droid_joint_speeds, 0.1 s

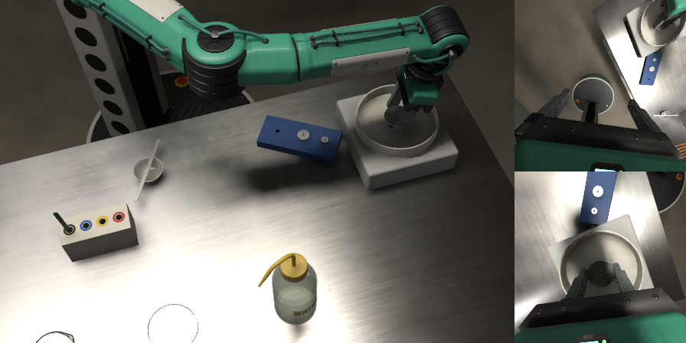R joints 88 21 -92 58 92 -101 9, 717 -194 96, -22 -12 -97, -47 88 0, 48. L joints 107 17 -81 99 -72 101 -96, 501 -9 317, 0 0 -100, 0 -100 0, 110. Torso joints 626. Camera 863 -990 1097, -28 48 -83, 91 42 -6

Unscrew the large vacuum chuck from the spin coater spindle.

[0.06, 0.06, -0.12, 0.43, -0.49, 0.12, -1.96, 0.65, 0.00, 0.00, 0.00, 0.00, 0.00, 0.00, 0.00, 0.00, 0.000]
